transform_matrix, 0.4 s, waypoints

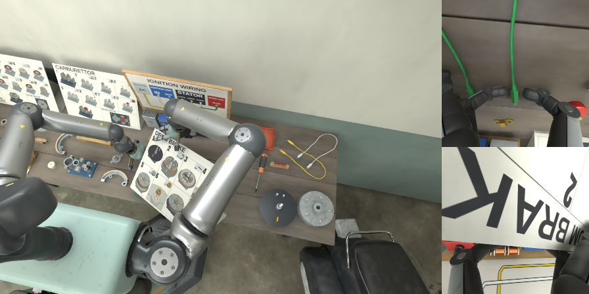R 532 -91 210, 12 13 -99, -20 97 10, 24, tips 0 -22 129, 23 109 122, 0 20 131, -23 102 130. L 472 133 0, 14 -4 -99, 1 100 -4, 22, tips 0 20 128, 23 -103 129, 0 -19 130, -23 -101 131. Base. Camera 115 -355 1208, 37 7 -93, 19 -98 0
right matrix: -0.973 -0.198 0.116 0.532 -0.183 0.975 0.127 -0.091 -0.138 0.102 -0.985 0.210; gripper: 0.024; thumb: 0.000 -0.022 0.129; index: 0.023 0.109 0.122; middle: 0.000 0.020 0.131; ring: -0.023 0.102 0.130
left matrix: -0.990 0.012 0.143 0.472 0.006 0.999 -0.042 0.133 -0.144 -0.041 -0.989 0.000; gripper: 0.022; thumb: 0.000 0.020 0.128; index: 0.023 -0.103 0.129; middle: 0.000 -0.019 0.130; ring: -0.023 -0.101 0.131
base: 0.000 0.000 0.000

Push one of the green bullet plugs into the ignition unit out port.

right matrix: -0.969 -0.202 0.139 0.532 -0.193 0.978 0.080 -0.094 -0.152 0.050 -0.987 0.204; gripper: 0.026; index: 0.023 0.071 0.148; middle: 0.000 0.021 0.131; ring: -0.023 0.112 0.119
left matrix: -0.990 0.013 0.142 0.471 0.006 0.999 -0.051 0.129 -0.143 -0.049 -0.989 -0.004; gripper: 0.014; thumb: 0.000 0.017 0.129; index: 0.023 -0.102 0.129; middle: 0.000 -0.014 0.131; ring: -0.023 -0.103 0.129
